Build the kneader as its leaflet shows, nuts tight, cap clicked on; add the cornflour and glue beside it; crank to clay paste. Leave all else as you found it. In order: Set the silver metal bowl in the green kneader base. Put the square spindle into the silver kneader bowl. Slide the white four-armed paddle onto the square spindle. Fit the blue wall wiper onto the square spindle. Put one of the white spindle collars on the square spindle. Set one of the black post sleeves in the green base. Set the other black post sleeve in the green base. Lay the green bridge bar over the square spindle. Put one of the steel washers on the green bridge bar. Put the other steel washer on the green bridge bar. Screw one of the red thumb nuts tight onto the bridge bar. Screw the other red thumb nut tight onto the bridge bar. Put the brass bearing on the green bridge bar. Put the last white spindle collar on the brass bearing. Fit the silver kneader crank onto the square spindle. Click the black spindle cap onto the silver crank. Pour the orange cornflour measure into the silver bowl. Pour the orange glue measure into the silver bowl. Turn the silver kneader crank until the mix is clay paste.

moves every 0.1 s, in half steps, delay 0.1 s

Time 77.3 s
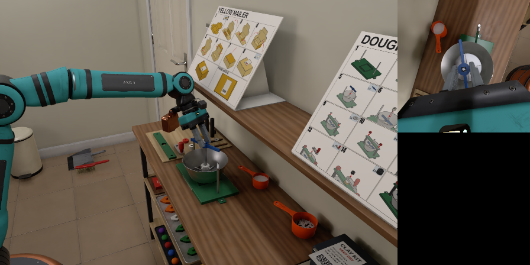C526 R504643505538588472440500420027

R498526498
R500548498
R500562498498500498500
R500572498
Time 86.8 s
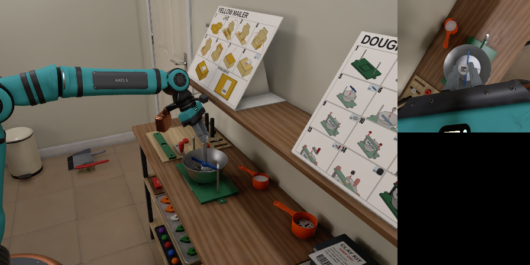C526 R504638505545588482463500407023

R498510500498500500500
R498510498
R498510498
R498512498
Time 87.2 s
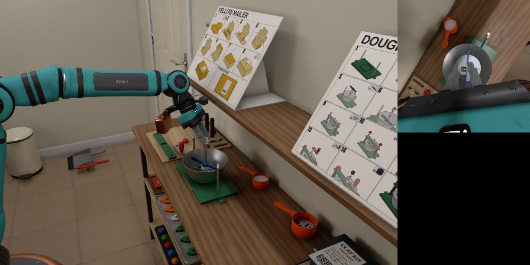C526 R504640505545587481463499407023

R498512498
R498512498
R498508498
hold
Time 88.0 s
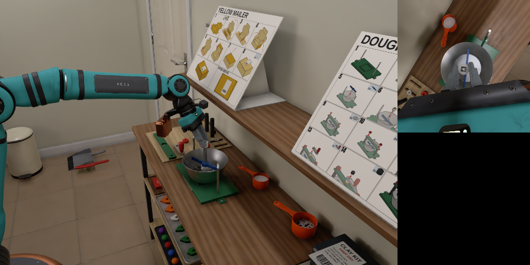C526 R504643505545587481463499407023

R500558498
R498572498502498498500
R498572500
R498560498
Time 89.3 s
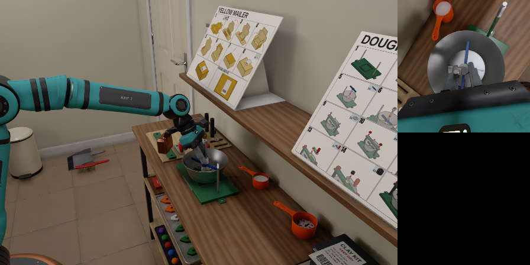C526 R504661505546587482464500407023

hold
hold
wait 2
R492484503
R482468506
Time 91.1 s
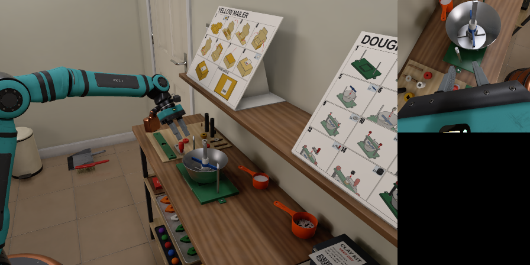C526 R483651541548577457443490419040

R541502627494514484500
R547504628497512486500
R552504625497512486500
R556504625499510488500
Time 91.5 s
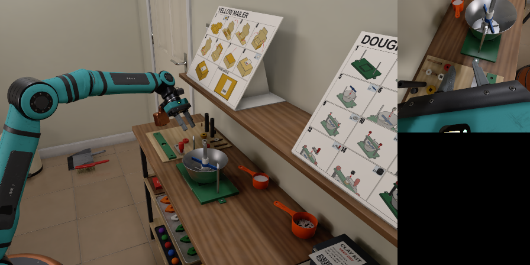C526 R489652562550571451435492424040

R558504623499512488500
R558504621499510488500
R554504617499510488500
R549504608499508488500
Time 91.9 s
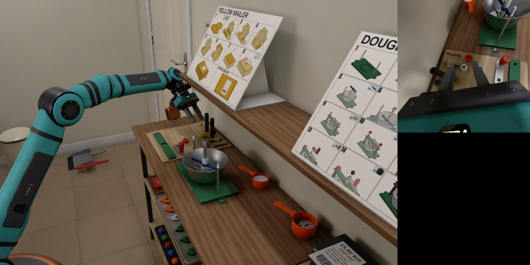C526 R498653584551568447430496429040

R540502584499508490500
R528500560
R517498530500502496500
R507496511
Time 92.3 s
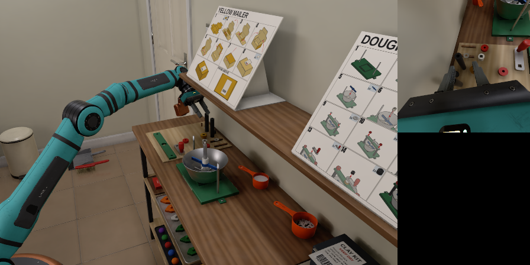C526 R504654598551565444427499432040

hold
R500496498500500498500
hold
hold
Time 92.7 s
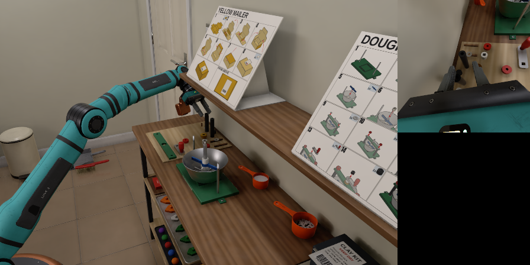C526 R505654599552564444427500432040

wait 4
R500494496
hold
hold
R503506492
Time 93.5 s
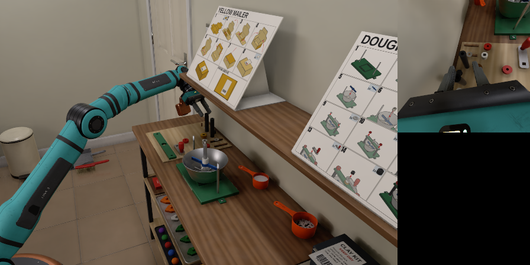C526 R505654599552564444427500432040

R509514485
R519518472
R531514463
R532508461
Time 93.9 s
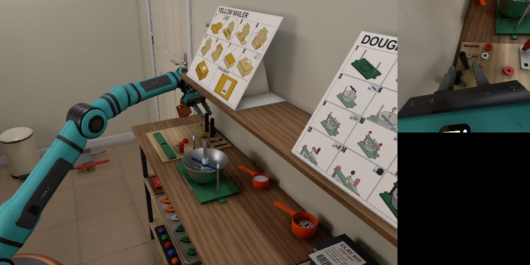C526 R507657597552564444427500432040

R529504465
R521502472
R518500478500498500500
R511498485
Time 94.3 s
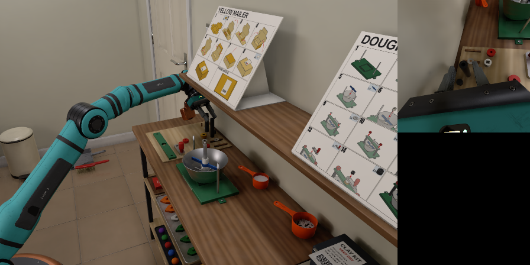C526 R512658591552564444427500432040

hold
hold
hold
R500496496500500500460
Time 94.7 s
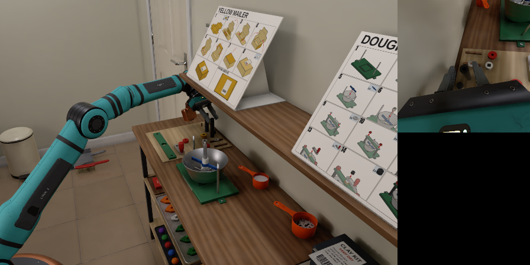C526 R513658590553564444427500431040

hold
hold
R498496498
hold
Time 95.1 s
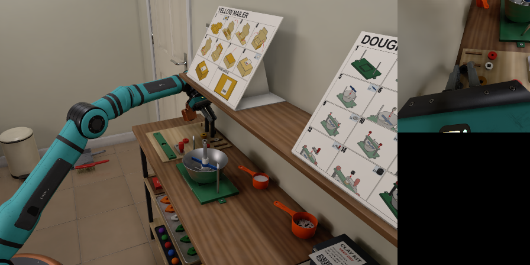C526 R513658590553564444427500431018

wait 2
R498480498
R498464496
R490452497502500500500
R477454494
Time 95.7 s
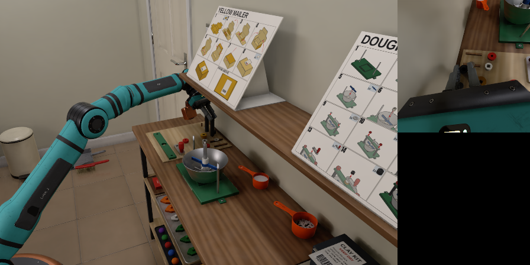C526 R513654590553564444427500431018

R449464495
R421472492
R392478480500494500500
R376478466500490500500
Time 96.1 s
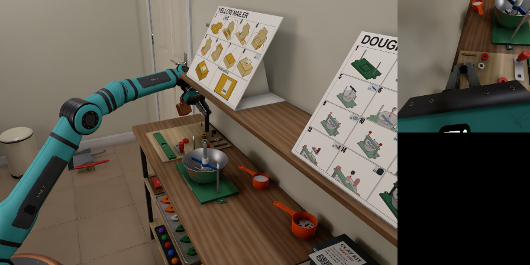C526 R503650589553564445428500431018

R370476448500484500500
R373474436502482502500
R390472418502482502500
R412468402502482502500
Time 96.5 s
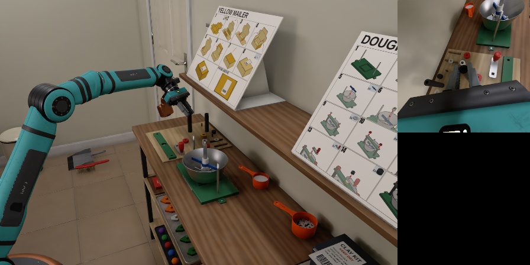C526 R482646579559564450435500424018

R450462384502482502500
R488460373500482502500
R517456366500484502500
R529456365500484500500
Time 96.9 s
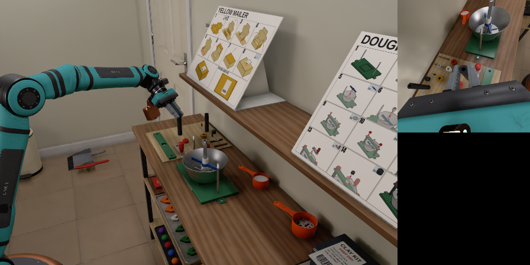C526 R478640560563564457443500418018

R535456364500484500500
R535456362500484500500
R535456364500484500500
R535456364500484500500
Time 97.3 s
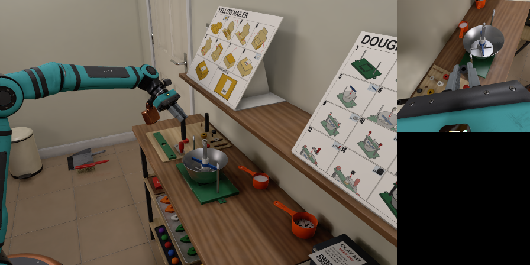C526 R484633537567564463451500413018

R535456364500484500500
R535456364500484498500
R535456364500484498500
R537456364500484498500
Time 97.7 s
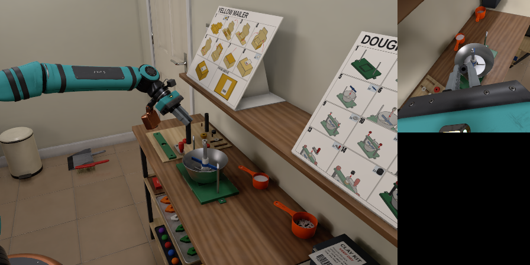C526 R491627515570564469460500408018

R543460365500482500500
R549468369500480500500
R562478371500476500500
R570488379500472500500
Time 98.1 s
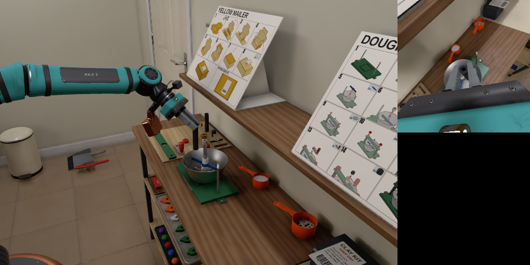C526 R499621494573564477471500404018

R578498392500470500500
R579506406500470498500
R568510431500476498500
R549510451500482498500
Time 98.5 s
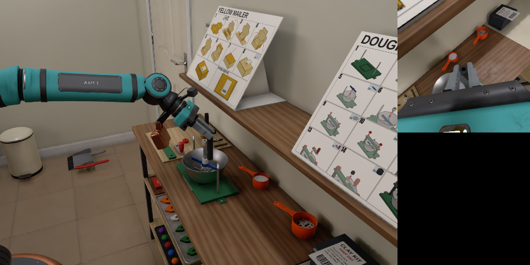C526 R513622478576564490487500401018

R528506475
hold
hold
hold
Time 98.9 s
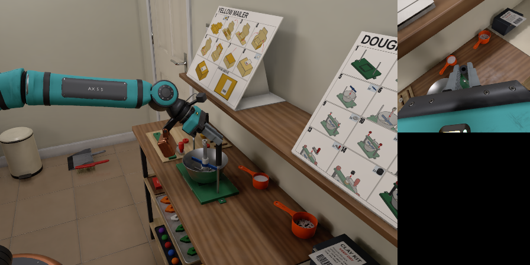C526 R516623475576564493491500400018

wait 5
R496498500
hold
hold
R498498502500498500500
R499498506
R497498510
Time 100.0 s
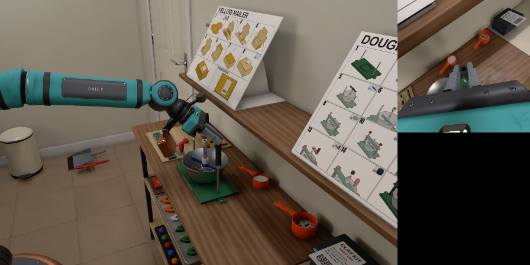C526 R516623475576564494492500400018

R497498514
R497498514
R497498514
R497498512
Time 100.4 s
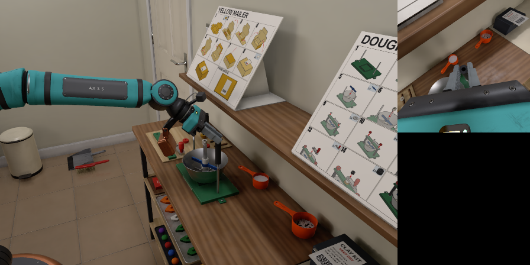C526 R516624478577564494492500400018

R497498512
R497502510
R497506508
R498508504
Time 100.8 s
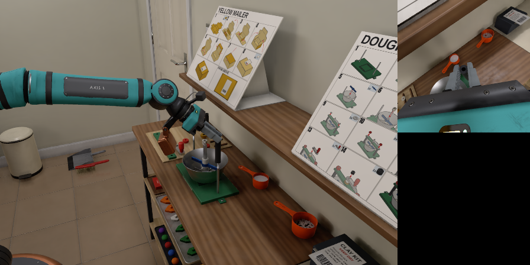C526 R516624480576564494492500400018

R498510502
R498512500
R498512500
R498512500
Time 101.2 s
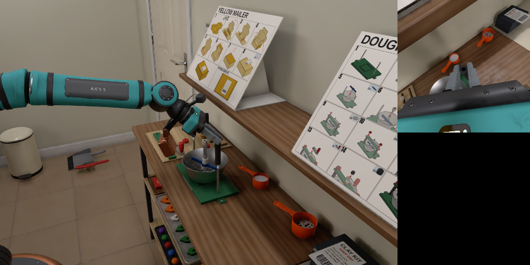C526 R516626480577564494492500400018

R498510500
R498512500
R498512498
R498512498
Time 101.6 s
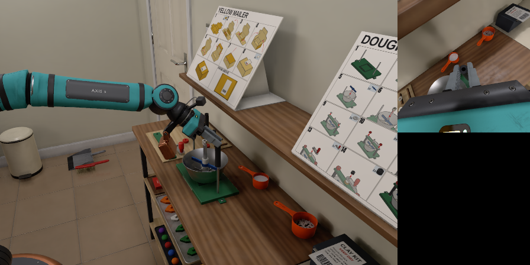C526 R516629480577564494492500400018

R498512498
R498510500
R498512500
R498510500
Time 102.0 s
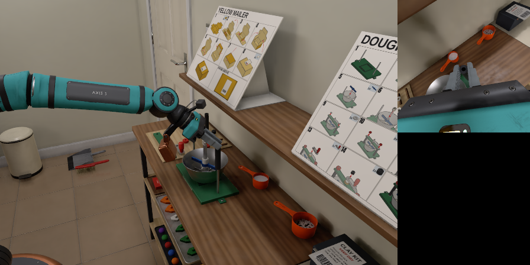C526 R516631480577564494492500400018

hold
hold
hold
R498512500
R498530500
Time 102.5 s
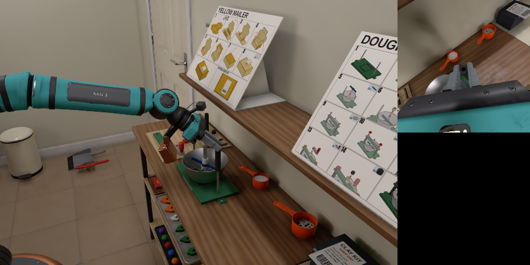C526 R516632480577564494492500400018

R498556500
R498572500
R496584500
R498586500502498502500
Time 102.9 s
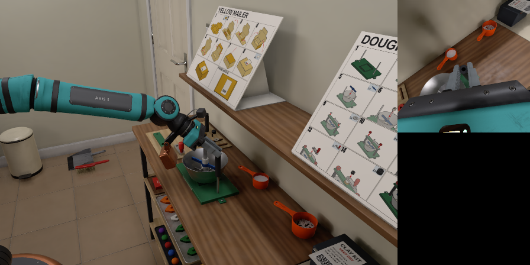C526 R516641480577564494492499400018

R498576500
R498562500
R496542500500500500500
R496526500
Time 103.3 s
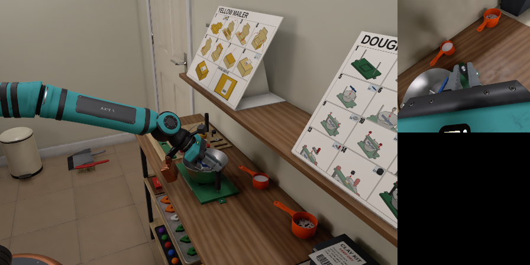C526 R516654480576565495493500400018

R498512502
hold
hold
hold
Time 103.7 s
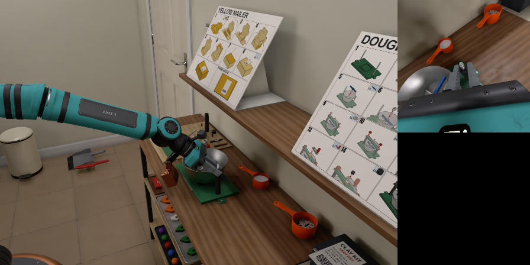C526 R516656480576564494492500400018

R498498500
hold
hold
hold
R498498500500500500514
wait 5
